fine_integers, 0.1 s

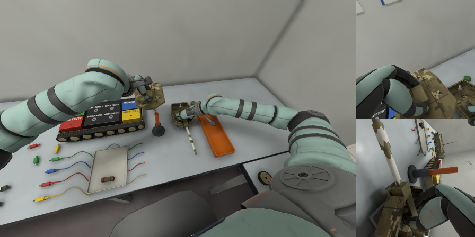R 501 -230 833, 51 -7 -86, 13 99 0, 15, tips 13 25 105, 18 52 105, 3 53 105. L 522 -76 1012, 3 -46 -89, -99 9 -8, 33, tips 12 -16 104, 18 -61 105, 3 -62 105. Base. Head -22 43. Camera 157 -32 1321, 55 -27 -79, -37 -93 6
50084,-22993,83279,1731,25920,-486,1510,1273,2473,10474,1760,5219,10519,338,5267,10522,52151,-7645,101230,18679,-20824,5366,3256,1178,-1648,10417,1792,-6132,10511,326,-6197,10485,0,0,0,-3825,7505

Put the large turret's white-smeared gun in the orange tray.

50043,-23037,83300,1735,25923,-483,10,1520,4784,9623,1711,4012,10077,336,4525,10225,52147,-7667,101270,18679,-20828,5374,1764,1261,-3851,9820,1787,-4655,10185,351,-5425,10274,5,-2,1,-3823,7501
